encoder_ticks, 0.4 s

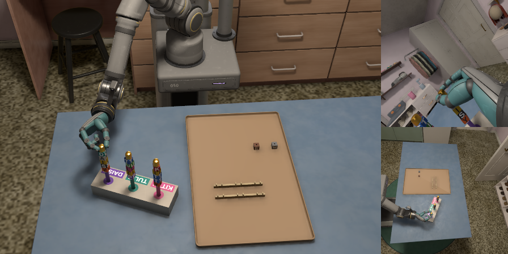R joints 44 37 10 105 -32 -52 102, 605 -246 1019, 90 44 -3, 44 -90 1, 4, tips 12 27 104, 13 51 105, 6 36 57. Torso joints 514. Base. Camera 1371 -81 1852, -70 5 -71, 8 100 0
2548,2467,2165,3240,1689,1461,3208,4,12,27,104,13,51,105,6,36,57,514,0,0,2048

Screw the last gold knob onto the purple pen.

2286,2480,2182,3218,2627,1297,2656,0,15,36,101,14,42,102,6,36,53,515,0,0,2048
